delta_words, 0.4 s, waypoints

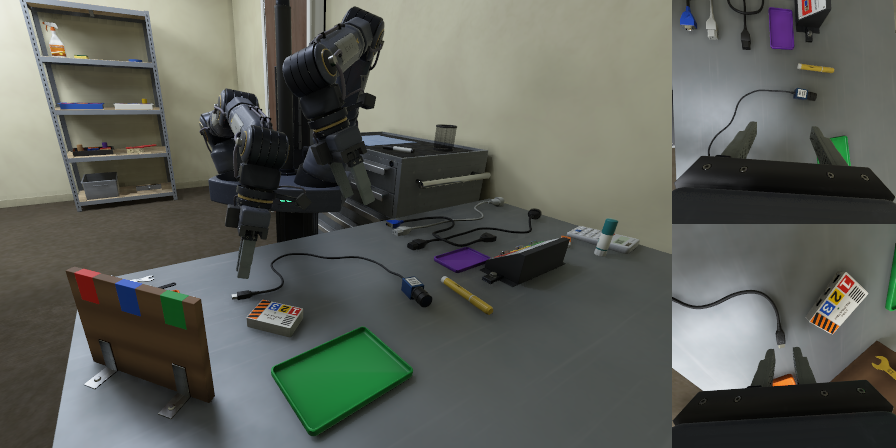R -163 311 543, -18 96 -22, 32 -15 -93, 25. L 43 177 600, 39 92 1, 39 -15 -91, 76. Camera 372, 1 37 93, 100 -3 0

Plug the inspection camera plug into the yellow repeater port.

R down 7 away 1 L right 0
